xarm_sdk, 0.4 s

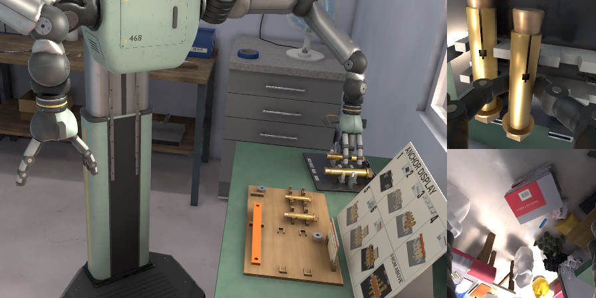R 381 -358 249, 0 0 -100, 0 100 0, 126, tips 0 -75 145, 23 74 147, 0 74 147, -23 74 147. L 385 599 71, 19 -12 -97, -82 53 -23, 16, tips 0 18 144, 23 -78 145, 0 -16 146, -23 -78 145. Camera 1330 -633 788, -72 54 -44, 57 82 8
right.set_servo_cartesian([381.2, -357.8, 248.6, -180.0, -0.1, 180.0])
right.set_gripper_position(850)
right.move_thumb(0.0, -75.3, 145.1)
right.move_index(23.0, 73.6, 146.7)
right.move_middle(0.0, 73.6, 146.7)
right.move_ring(-23.0, 73.6, 146.7)
left.set_servo_cartesian([385.2, 599.1, 70.5, -166.9, 0.0, -123.2])
left.set_gripper_position(106)
left.move_thumb(0.0, 17.8, 144.3)
left.move_index(23.0, -78.0, 145.2)
left.move_middle(0.0, -15.6, 146.1)
left.move_ring(-23.0, -77.7, 144.8)

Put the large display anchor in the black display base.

right.set_servo_cartesian([381.0, -357.9, 248.6, -180.0, -0.1, 180.0])
left.set_servo_cartesian([385.9, 599.4, 48.7, -166.7, 0.4, -122.7])
left.set_gripper_position(7)
left.move_thumb(0.0, -3.8, 134.2)
left.move_index(23.0, -77.9, 145.3)
left.move_middle(0.0, 17.0, 128.0)
left.move_ring(-23.0, -77.4, 144.9)
